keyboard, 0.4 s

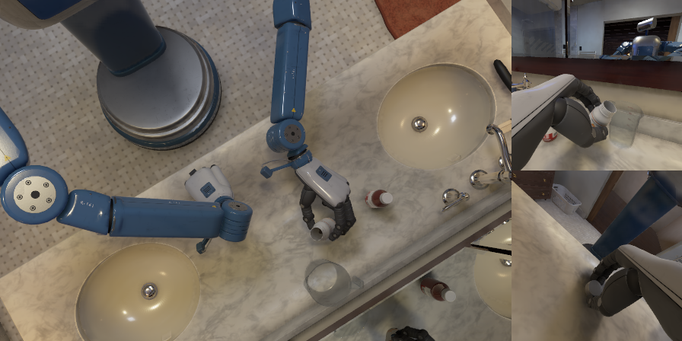R -152 1224 45, 0 100 -1, -66 0 75, 34, tips 21 38 176, 34 92 178, 9 93 177, -14 61 79, -31 59 72. L 185 1083 -56, 6 62 -78, -85 44 28, 43, tips 20 -33 176, 33 -96 178, 9 -97 178, -14 -61 79, -31 -59 72. Camera 1247, 0 100 9, 100 0 0

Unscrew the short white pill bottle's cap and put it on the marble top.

R> a1 f5 x15 thumb -1 -4 2 index 1 2 0 middle 0 2 1 L> d68 r5 s57 i3 q8 l5 x15
